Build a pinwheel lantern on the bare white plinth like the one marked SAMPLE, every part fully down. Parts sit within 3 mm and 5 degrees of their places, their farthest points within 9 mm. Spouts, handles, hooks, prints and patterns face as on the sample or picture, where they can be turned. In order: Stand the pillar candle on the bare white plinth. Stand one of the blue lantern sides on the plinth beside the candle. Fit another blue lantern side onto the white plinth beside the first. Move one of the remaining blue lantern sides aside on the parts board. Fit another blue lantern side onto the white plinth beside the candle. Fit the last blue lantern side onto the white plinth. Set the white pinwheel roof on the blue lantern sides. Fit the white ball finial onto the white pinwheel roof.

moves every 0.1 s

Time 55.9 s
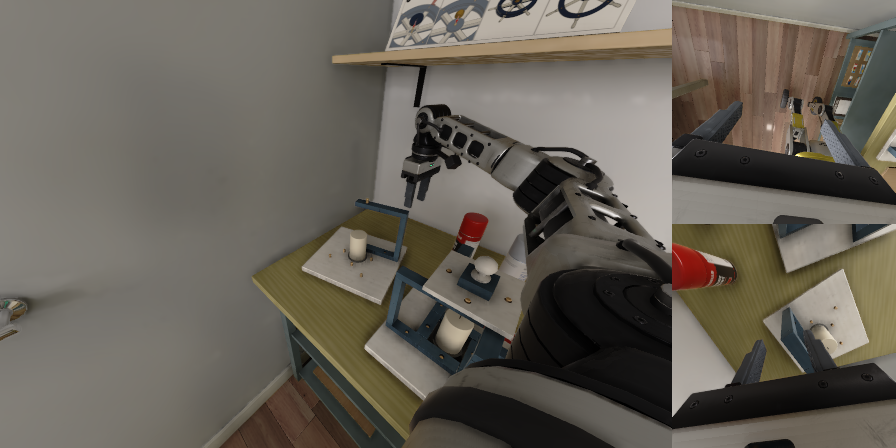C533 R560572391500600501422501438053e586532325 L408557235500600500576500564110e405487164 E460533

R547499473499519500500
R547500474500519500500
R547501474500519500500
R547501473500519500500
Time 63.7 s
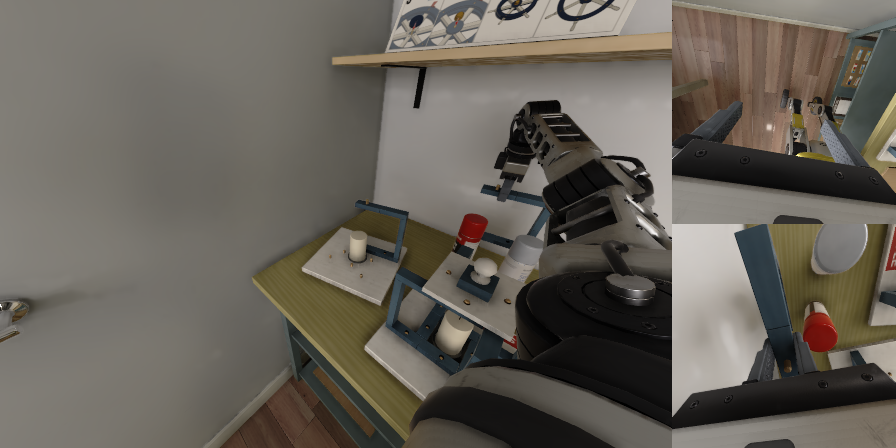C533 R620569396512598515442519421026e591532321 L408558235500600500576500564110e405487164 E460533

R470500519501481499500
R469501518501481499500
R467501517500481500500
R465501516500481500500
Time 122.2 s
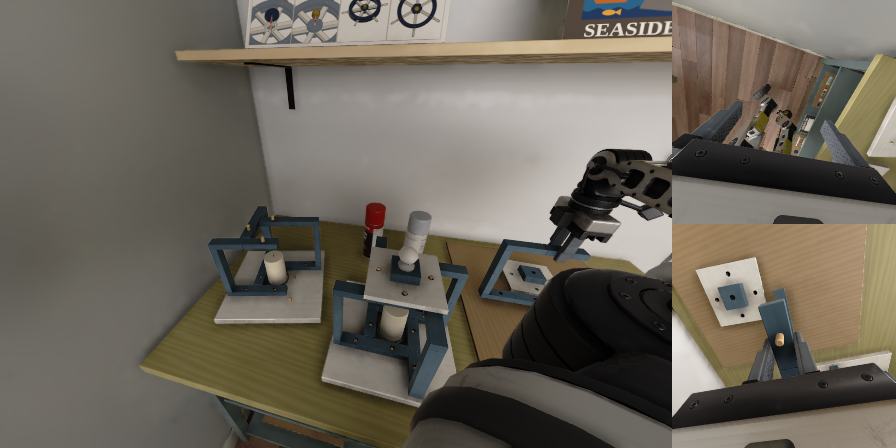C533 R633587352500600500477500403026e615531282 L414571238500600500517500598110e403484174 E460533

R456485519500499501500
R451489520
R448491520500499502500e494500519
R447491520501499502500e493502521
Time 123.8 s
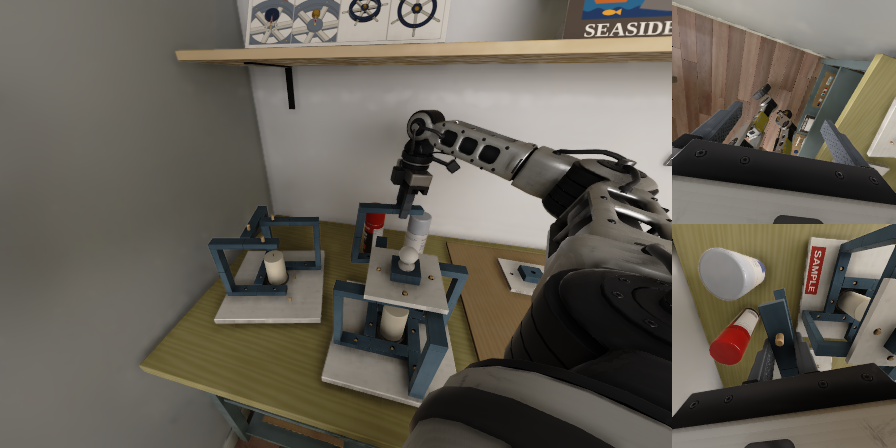C533 R542573378491600501510502400026e590532322 L414571238500600500517500598110e403484174 E460533

R454498498501481501500e477499518
R457499496500481501500e477497516 Le500498501
R461500494500481501500
R463500493499481501500
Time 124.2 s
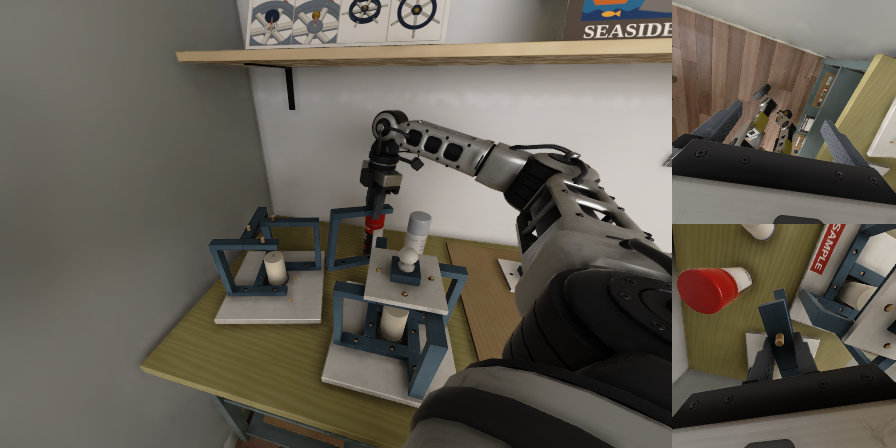C533 R525574377490600499534502406026e580532329 L414572238500600500517500598110e403484175 E460533

R465500491499481500500
R466501490499481500500
R467501490500481500500
R468502490499481500500
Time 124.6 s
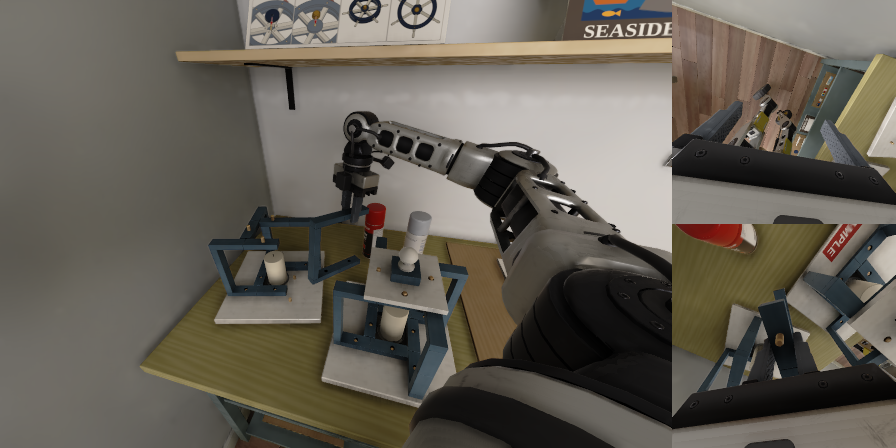C533 R508574373492600495562501422026e570532334 L414572238500600500517500598110e403484174 E460533

R469502490499481500500
R470503490500481500500
R471503490500481499500
R471503491500481499500
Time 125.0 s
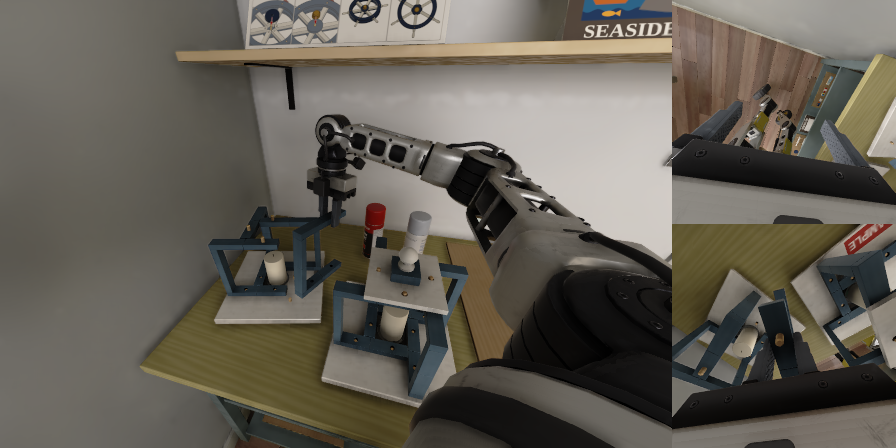C533 R495575368495600492582500442026e560533337 L414572238500600500517500598110e403484174 E460533

R472503493501481499500
R472504494502481499500e475497504 Le501500500
R473505496502481499500
R474505497503481500500
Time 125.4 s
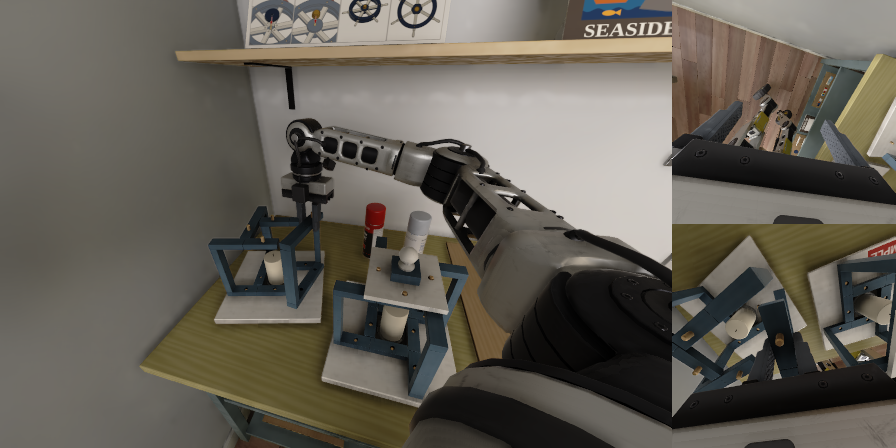C533 R483577366499600493595499468026e549532339 L414572238500600500517500598110e404484174 E460533

R475506499503482500500
R477507500503483500500
R481507501503485500500
R485507502503488501500
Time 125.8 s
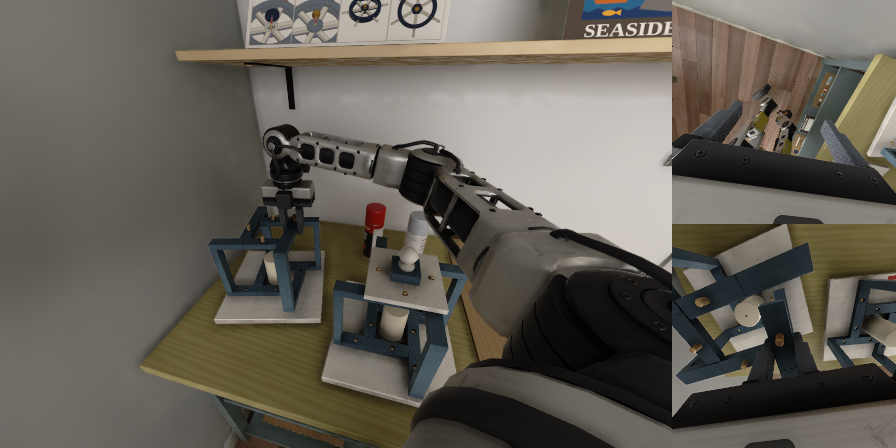C533 R474580366500600498600500493026e540532339 L414572238500600500517500598110e404484174 E460533

R490507502502492501500
R494506501501496500500
R498504500501498500500
hold
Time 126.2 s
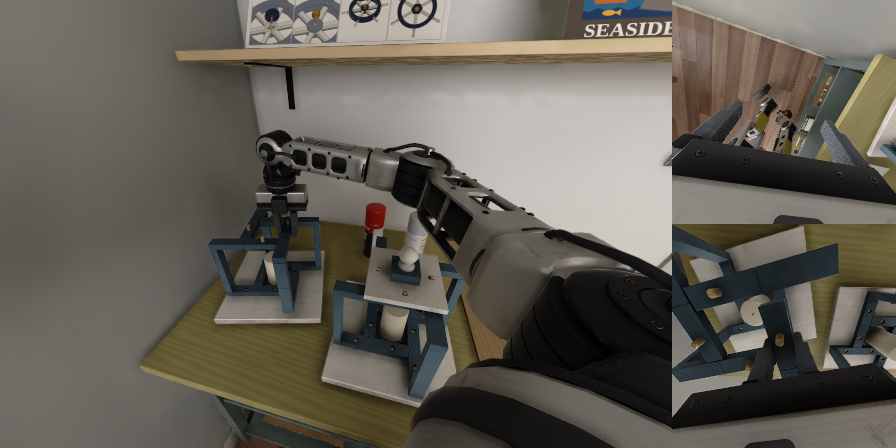C533 R470582366500600501600500501026e537533339 L414572238500600500517500598110e404484174 E460533

hold
hold
hold
R499502501499501499500
R498504502
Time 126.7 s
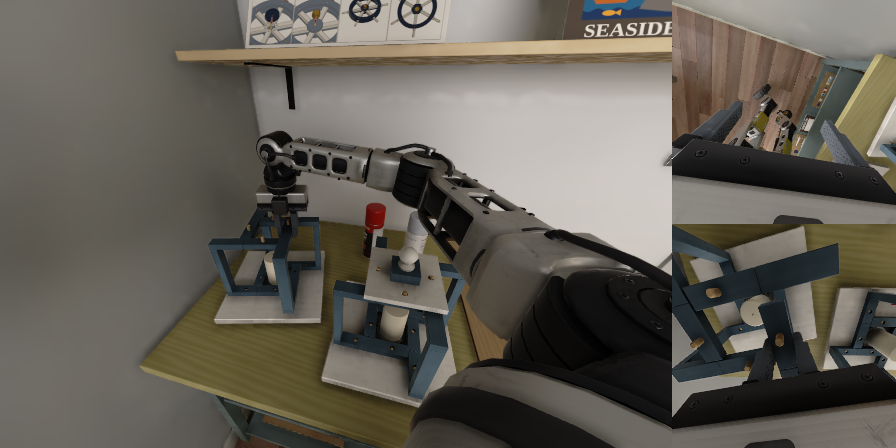C533 R471582366500600501600500501026e537533339 L414572238500600500517500598110e404484174 E460533

R497505503
R497505503
R497503502
R498501502
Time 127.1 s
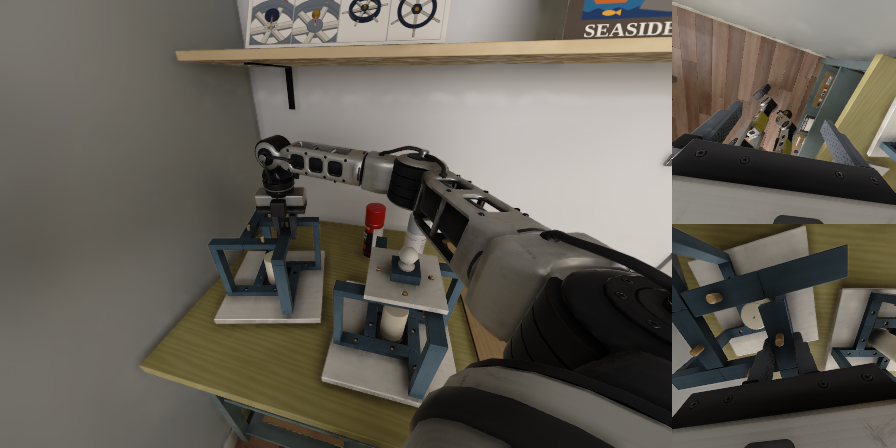C533 R469585367501600500600499500026e535534339 L414572238500600500517500598110e404484174 E460533

R499501501
R499502500
R500504500
R500505500
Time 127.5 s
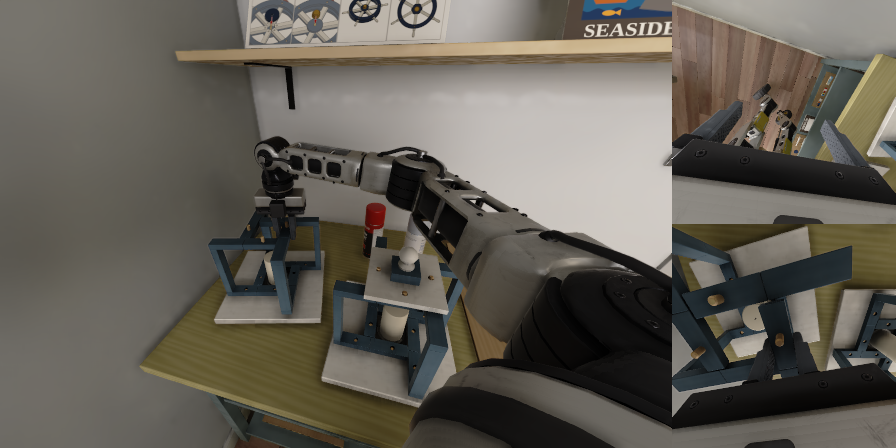C533 R469586368500600500600500500026e535535339 L414572238500600500517500598110e404484174 E460533

hold
hold
hold
R501508500
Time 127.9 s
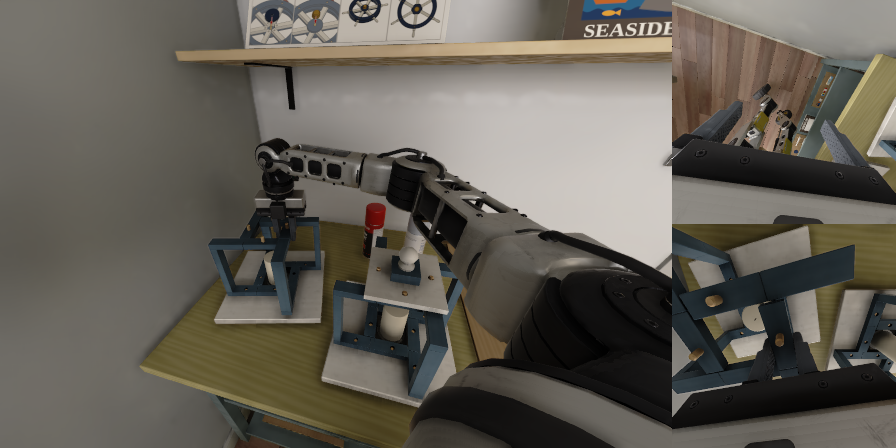C533 R469587368500600500600500500026e535535339 L414572238500600500517500598110e404484174 E460533

R501514500
R501516500
R500518499
R501519499
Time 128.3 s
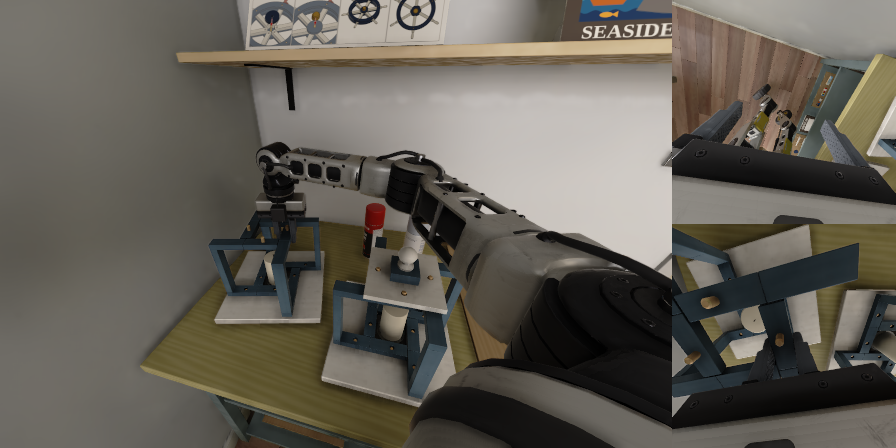C533 R469588369500600500600500500026e534536339 L414572238500600500517500598110e403484175 E460533

hold
hold
R501510499
R501503499
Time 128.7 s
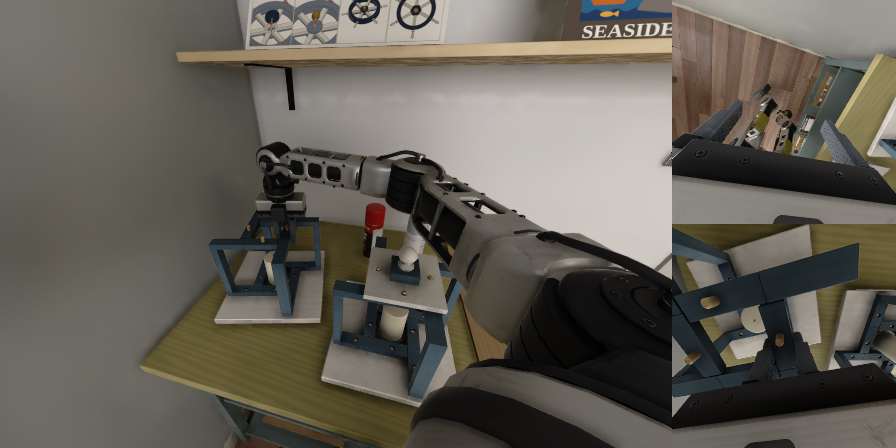C533 R469588368500600500600500500026e535536339 L414572238500600500517500598110e403484175 E460533

R501501499
hold
hold
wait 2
R500501499499500499519
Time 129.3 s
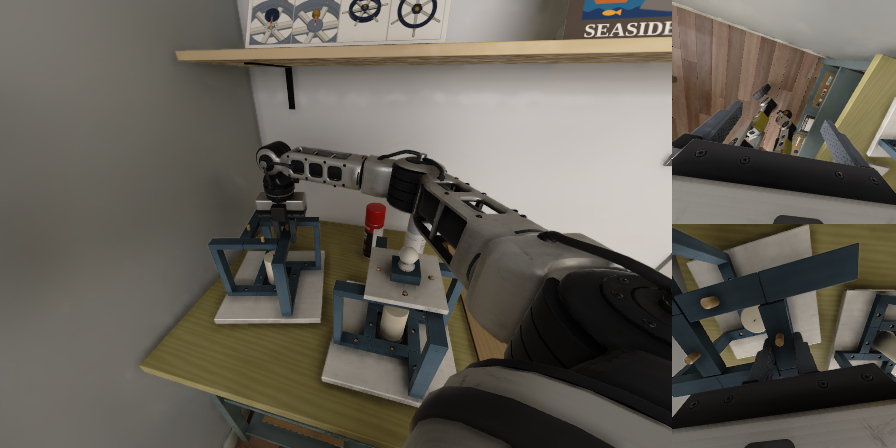C533 R469588368500600500600500500026e535536339 L414571238500600500517500598110e404484174 E460533

hold
R500500500
hold
hold
hold
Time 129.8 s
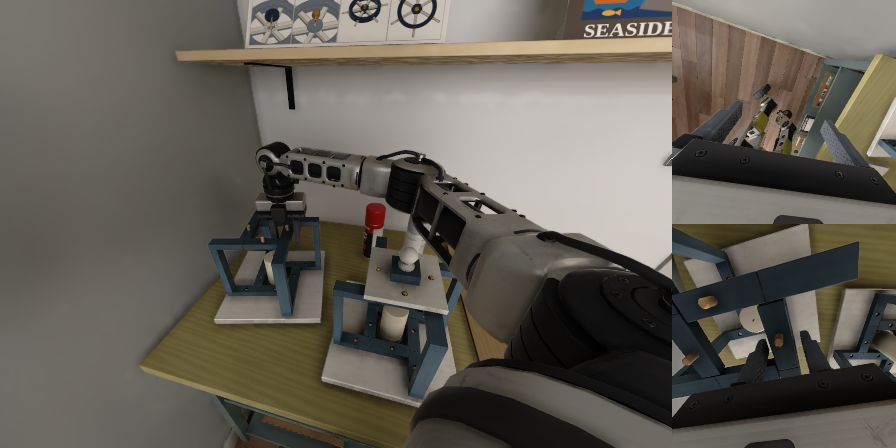C533 R469588368501600499600499500045e535536339 L414572238500600500517500598110e404484174 E460533

R500493500500500500535
R501486500
R506476501499504500500
R512470502498509500500
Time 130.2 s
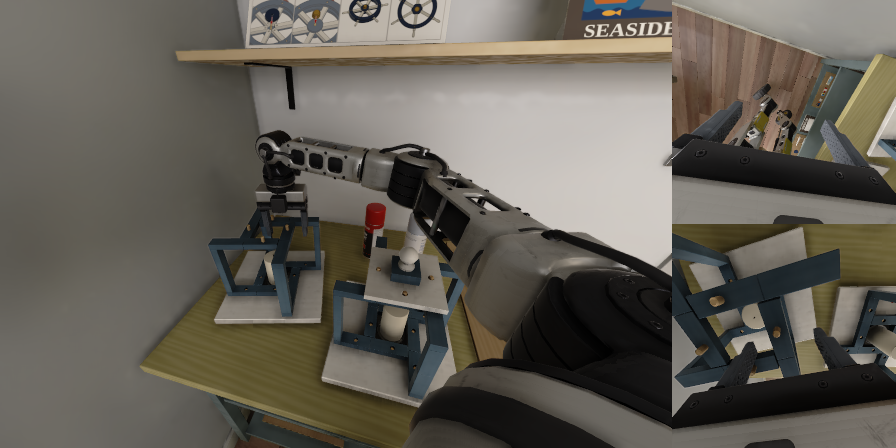C533 R471581368500600499600499496080e535533339 L414572238500600500517500598110e404484174 E460533

R520471504497514501500
R525476504496517501500
R528480504495519501500
R529483504495519501500
